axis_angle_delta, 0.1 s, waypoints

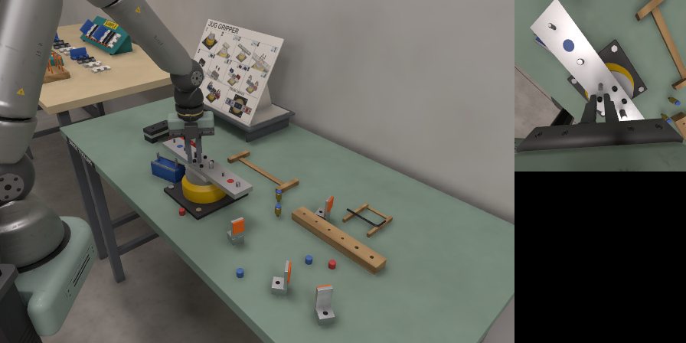R 362 -284 915, 0 0 -100, 17 -99 0, 13. Base. Camera -528 -466 1433, 85 2 -53, 2 -100 0

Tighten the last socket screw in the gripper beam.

position: 0.0 0.0 0.0; rotation: 0.00 0.00 1.00 16.6
base: 0.0 0.0 0.0
